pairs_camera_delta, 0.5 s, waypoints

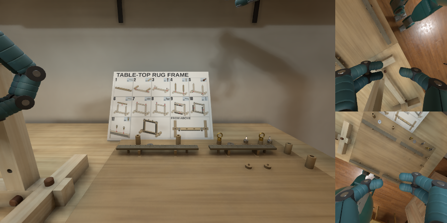R 118 -188 253, 1 96 28, 86 -15 48, 30, tips 0 -24 130, 12 23 131, -12 23 131. L -196 12 140, 0 96 27, -54 22 -81, 30, tips 0 24 129, 12 -23 131, -12 -23 131. Base. Head 0 15. Camera 268, 0 -96 -27

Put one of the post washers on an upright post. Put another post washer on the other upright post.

R: position x=+0 y=+0 z=+0 grip=-1 thumb thumb_x=+0 thumb_y=+0 thumb_z=+0 index index_x=+0 index_y=+0 index_z=+0 middle middle_x=+0 middle_y=+0 middle_z=+0 | L: position x=+0 y=+0 z=+0 grip=-1 thumb thumb_x=+0 thumb_y=+0 thumb_z=+0 index index_x=+0 index_y=+0 index_z=+0 middle middle_x=+0 middle_y=+0 middle_z=+0 | base forward=+1 left=-64 turn_left=+0.0 | head pan=-0.1 tilt=+0.0
